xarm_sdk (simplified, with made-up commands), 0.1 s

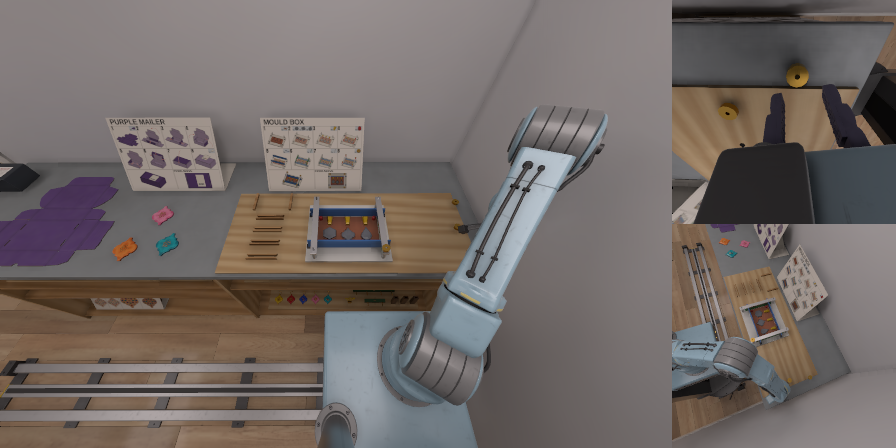R 435 -341 59, 3 -14 -99, -98 -21 0, 38. Base. Head 0 54. Camera 13 185 741, 59 0 -81, 0 -100 0
arm.set_servo_cartesian([435.3, -340.6, 59.0, -180.0, -8.4, -77.8])
arm.set_gripper_position(452)
base.move(0.0, 0.0, 0.0)
head.move(-0.2, 54.0)

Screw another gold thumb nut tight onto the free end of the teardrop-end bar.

arm.set_servo_cartesian([436.1, -342.0, 47.4, -179.9, -8.4, -77.9])
base.move(0.0, 0.1, 0.0)
